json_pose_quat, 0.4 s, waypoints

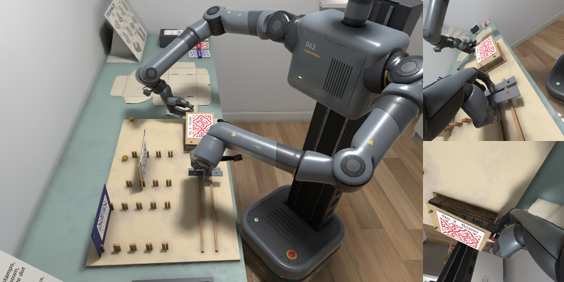R 342 -417 87, -63 76 -12, -5 -20 -98, 13, tips 17 32 124, 25 62 125, 6 62 125, -13 42 60. L 490 -113 55, 0 0 -100, 38 93 0, 7, tips 17 -29 108, 25 -60 109, 6 -45 65, -13 -42 58. Base. Camera 924 459 814, -48 -59 -65, -80 60 3
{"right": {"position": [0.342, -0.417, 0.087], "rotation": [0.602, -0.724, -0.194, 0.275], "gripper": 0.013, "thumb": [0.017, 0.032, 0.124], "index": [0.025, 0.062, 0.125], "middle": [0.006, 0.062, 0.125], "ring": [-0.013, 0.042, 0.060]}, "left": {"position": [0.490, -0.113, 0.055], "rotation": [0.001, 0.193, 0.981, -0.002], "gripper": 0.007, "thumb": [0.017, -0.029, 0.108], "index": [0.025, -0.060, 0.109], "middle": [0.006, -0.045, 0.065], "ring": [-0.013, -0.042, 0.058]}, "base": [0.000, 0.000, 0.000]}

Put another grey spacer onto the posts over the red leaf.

{"right": {"position": [0.325, -0.443, 0.107], "rotation": [0.589, -0.749, -0.218, 0.213], "gripper": 0.015, "thumb": [0.017, 0.031, 0.124], "ring": [-0.013, 0.040, 0.066]}, "left": {"position": [0.466, -0.155, 0.075], "rotation": [-0.003, 0.193, 0.981, 0.000], "gripper": 0.000, "thumb": [0.018, -0.035, 0.106], "index": [0.025, -0.056, 0.108], "middle": [0.006, -0.045, 0.064], "ring": [-0.013, -0.043, 0.058]}}
